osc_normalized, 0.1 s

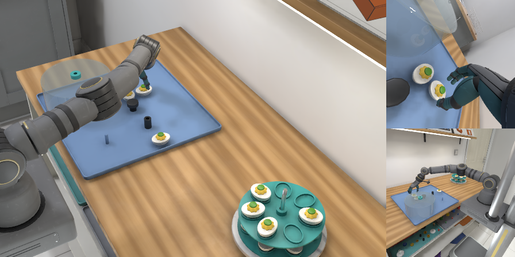R 569 364 56, 21 0 -98, 0 100 0, 47, tips 12 9 105, 20 69 105, 5 69 105. Base. Camera 15 -928 1021, 38 67 -64, 87 -49 0

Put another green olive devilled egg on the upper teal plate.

[-0.001, 0.000, -0.015, 0.000, 0.000, 0.000, -0.18, 0.000, 0.000, 0.000, 0.000, 0.000, 0.000, 0.000, 0.000, 0.000, 0.000, 0.000, 0.000]
